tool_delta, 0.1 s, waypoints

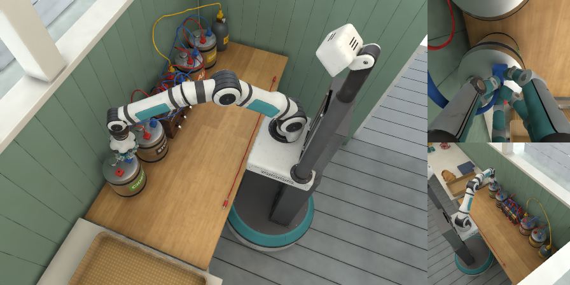R -380 1149 632, -11 99 -2, 17 0 -98, 7, tips 0 -10 149, 23 -8 151, 2 8 145, -9 13 150, -13 -4 148. Base. Camera 1395, 0 86 51, 100 0 0

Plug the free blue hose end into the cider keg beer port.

R502501514500501500497t500513491i486505496m508503505r503496498l510502496 B500499500
